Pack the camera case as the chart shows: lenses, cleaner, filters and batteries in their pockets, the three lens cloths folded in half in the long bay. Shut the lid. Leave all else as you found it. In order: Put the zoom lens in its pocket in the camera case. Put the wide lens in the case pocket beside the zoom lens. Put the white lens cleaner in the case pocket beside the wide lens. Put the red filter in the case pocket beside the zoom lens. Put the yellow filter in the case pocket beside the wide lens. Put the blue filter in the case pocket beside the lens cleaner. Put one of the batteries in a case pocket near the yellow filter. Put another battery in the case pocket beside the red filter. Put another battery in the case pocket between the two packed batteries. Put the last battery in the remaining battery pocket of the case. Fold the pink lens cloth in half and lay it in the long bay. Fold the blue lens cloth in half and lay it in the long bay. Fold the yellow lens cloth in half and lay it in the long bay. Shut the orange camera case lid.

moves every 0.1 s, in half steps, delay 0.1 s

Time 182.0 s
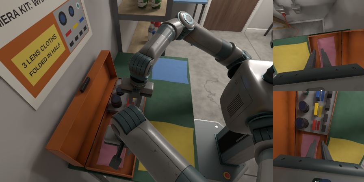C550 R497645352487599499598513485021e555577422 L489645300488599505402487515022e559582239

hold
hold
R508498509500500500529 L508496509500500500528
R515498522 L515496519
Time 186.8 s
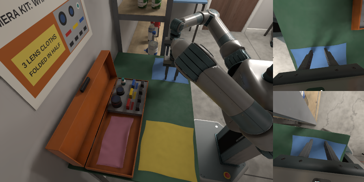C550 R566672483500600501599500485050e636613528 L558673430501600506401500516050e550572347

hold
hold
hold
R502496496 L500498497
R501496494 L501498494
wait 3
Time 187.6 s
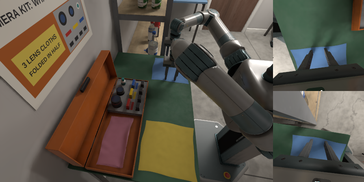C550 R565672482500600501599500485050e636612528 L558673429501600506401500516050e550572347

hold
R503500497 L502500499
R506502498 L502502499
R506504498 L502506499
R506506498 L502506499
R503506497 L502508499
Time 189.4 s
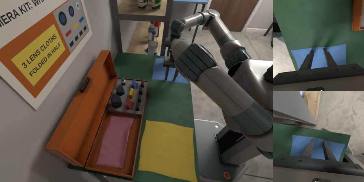C550 R566673482500600501599500485038e636613528 L558673429501600506401500516044e550573347

L499504498500500500493
R502504499500500500493
L502506499501500502493
R502502499500500500493
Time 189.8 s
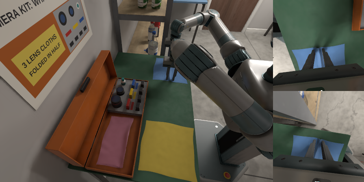C550 R566673482500600501599500485025e636613528 L557673429501600505401500516031e550573347

L502506499501500502493
R502504499500500500493
L500506497500500500493
R502504499500500500496
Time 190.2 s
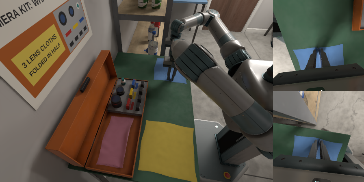C550 R566673482500600501599500485012e636613528 L558673429500600506401500516018e550573347

L500504497500500500496
R502504499500500500497 L500506497
L500506497500500500497
R502504499500500500497
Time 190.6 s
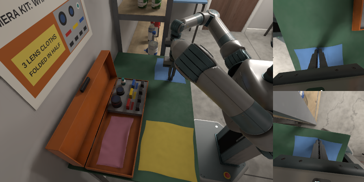C550 R566673482500600501599500485003e636613528 L558673429501600506401500516007e550573347

L500506497500500500497
hold
R502502499500500500504
L500506497500500500504
R500504497
hold
L500504497
hold
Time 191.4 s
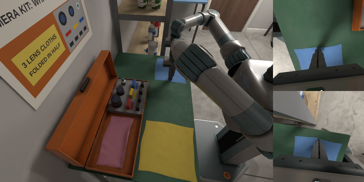C550 R566673482500600501599500485002e636613528 L558673429501600506401500515002e550573347

L500506497
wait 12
R502500499 L500502497
R502494499 L500498497
R500486497 L502488499
R500476497 L502478499
R500464497 L503466497
R502456499 L503458497
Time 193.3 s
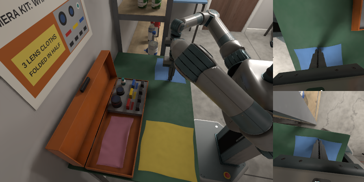C550 R566672482500600501599500485002e636613528 L557672429501600506401500515002e550572347

R502450499497500500500 L503450497
R500444497 L502444499498500501500
R500442497 L500440497
R500438497 L502440499
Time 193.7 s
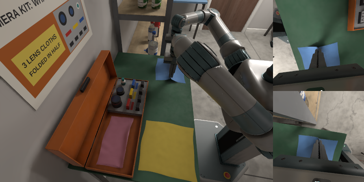C550 R566665482500600500599500485002e636611527 L558665429501600505401500515002e551569345

R500438497498500501500 L503440497
R503438497 L503440497497500500500
R502440499e498474494 L502440499
R500440497 L503438497
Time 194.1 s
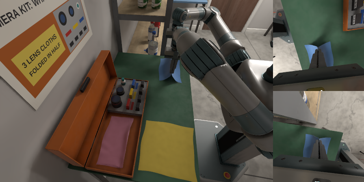C550 R566655482500600499599500485002e635608527 L558656429500600505401500515002e553566344

R499440493499500498500 L501440494
R497440487 L498442488e515478490
R495442481 L495444481498500501500e512478486
R490444475 L489446473e508478478
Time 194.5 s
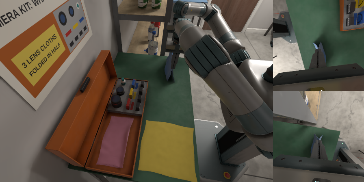C550 R566646481500600498599500485002e634603526 L558646429501600504401500516002e555563343

R487448464498500501500 L487448462
R482450455 L482450453
R479454442 L479454442
R475458433 L476458435
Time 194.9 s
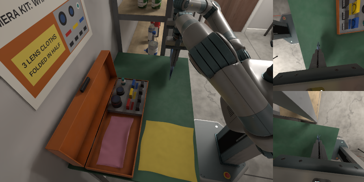C550 R564638477500600497599500485002e630597523 L555638424500600503401500515002e556559337

R473464424 L473466424
R469470417e446446464 L469472417
R469474410 L467476408498500501500
R468480403500502503500 L468480403500500503500e491490409
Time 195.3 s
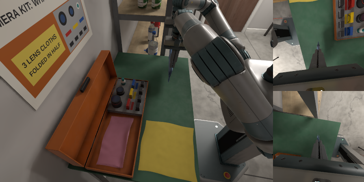C550 R559632466500600497599500485002e622590518 L551632413500600503401500516002e554557326

R467484398 L466484397e493492405
R466488394501500504500 L466488394500500503500e495496401
R466488394 L465488392500500503500e494500400
R465488392500500503500 L465490392e494506400
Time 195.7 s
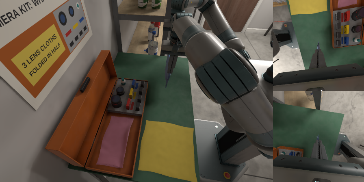C550 R554629450499600498599501484002e612581511 L545630398499600504401498516002e553555311

R466488391498500504500 L465490392500500503500e497508400
R466490391 L465490392e499512400
R466490391 L465490392498500504500e504514399
R465490392500500503500 L466490391e505516401
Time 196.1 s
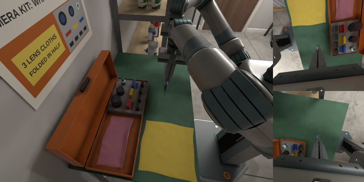C550 R548628434497600498599503484002e602573501 L539628381497600504401497516002e553556294

R465490392501500504500 L465490390498500504500e508518401
R465490392 L465490392e511520402
R465488392 L465490392500500503500e513524405
R463488394498500504500 L462490395501500504500e516526408
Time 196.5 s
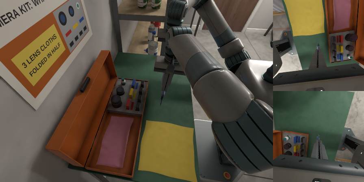C550 R542626417495600499599504484002e591567488 L534627364496600504401495516002e554558278

R459490397499500506500 L459492397499500506500e515528413
R454492401501500507500 L454492401499500506500e515530419
R448494406502500509500 L448494406499500508500e514530428
R441494411500500510500 L441494411500500510500e513532433
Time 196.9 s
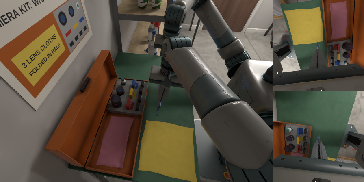C550 R535625400493600499599506484002e583562474 L527626347493600504402493516002e557562263

R435496416500500513500 L434496417500500510500e511532440
R429498421500500513500 L430498423500500513500e509532447
R426498426501500514500 L424498425500500513500e506532454
R422498429501500514500 L421498427501500514500e506532457
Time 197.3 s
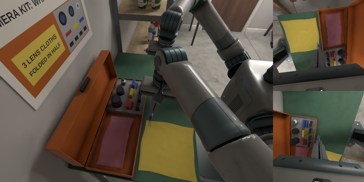C550 R525624386488599499598512484002e576561460 L517625333489599505402488516002e559567253

R422498429503500516500 L420498429501500514500e506530459
R422498429503500516500 L421498430501498514500
R421498430503500516500 L421498430500498516500
R421498430501500514500 L421498430501500517500
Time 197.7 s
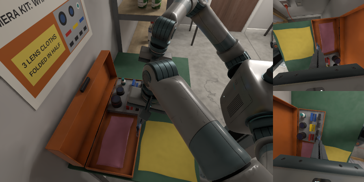C550 R512624374481598501597519484002e570561446 L504625322482598506403481516002e561572246

R419500434501500514500 L421500433503500516500
R421502437501498514500 L421500437501500514500
R422504445501500517500 L422502445501500514500
R423506452501500517500 L421504453501500514500e494522489
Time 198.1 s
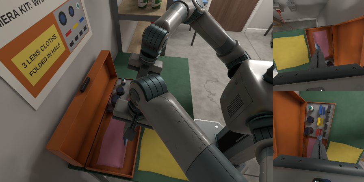C550 R499625363474597502595526485002e564564432 L491626310474596507405473515002e561577241

R422508460501500514500 L423508462501500514500e491520495
R422512467501500514500 L422510467501500514500e487520500
R423514475501500514500 L425514473501500514500e483520504
R424516479501500514500 L426516478500500513500
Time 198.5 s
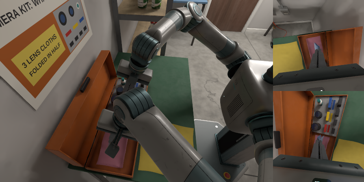C550 R486626356467594503593533485002e561568421 L478627303467594508407466515002e560580240

R431518484502500512500 L431518484502500512500
R438522486502500512500 L436520487500500510500
R446528490 L446526490502500509500
R455532492501500507500 L454530494501500507500
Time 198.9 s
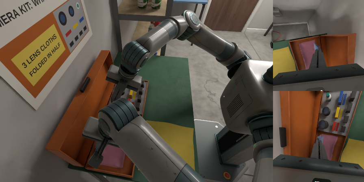C550 R475629352462592504591538485002e557574414 L466630300462592509409461515002e557584241

R466534496 L465534498
R476534499501500504500 L474534500
R483530501 L484530503500500503500
R490526503 L491524502
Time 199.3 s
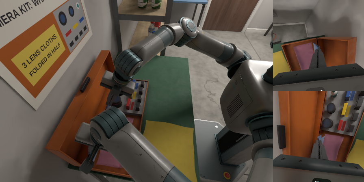C550 R468635351459591504590541485002e555579410 L459636299459591510410458515002e554587242

R494520502 L494518502
R497512503 L497514503501500502500
R500506503
hold
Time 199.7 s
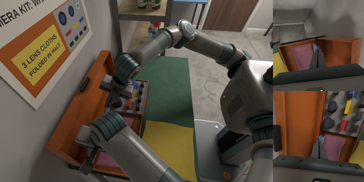C550 R466639351458591504590542486002e554581410 L458640299459591509411458515002e553589242

hold
hold
hold
hold
